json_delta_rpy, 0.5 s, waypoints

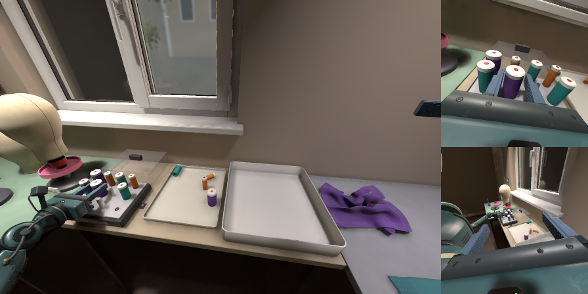R 235 -274 429, 58 81 -7, 81 -57 17, 110. L 571 409 89, 96 -23 -14, -23 -97 -1, 42. Base. Camera 119 -9 492, 86 -9 -50, -10 -99 0

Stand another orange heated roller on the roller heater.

{"right": {"position": {"x": -0.1, "y": 0.0, "z": 0.2}}, "left": {"position": {"x": -0.1, "y": 0.0, "z": 19.3}, "rotation": {"roll": 0.1, "pitch": 0.1, "yaw": 0.0}}}
